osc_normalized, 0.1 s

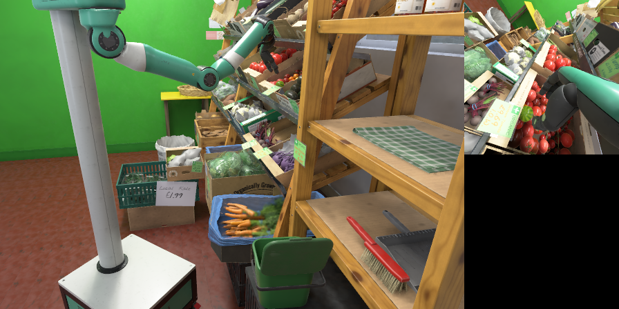R 388 767 1259, 35 35 -87, -67 74 3, 61, tips 22 18 153, 30 99 155, 6 99 155. Camera 1104 -751 1450, -50 78 -38, 84 54 0

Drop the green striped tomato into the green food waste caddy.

[0.028, 0.013, -0.077, 0.000, 0.000, 0.000, 0.09, 0.001, 0.038, 0.000, 0.000, -0.021, 0.000, 0.000, 0.000, 0.000]
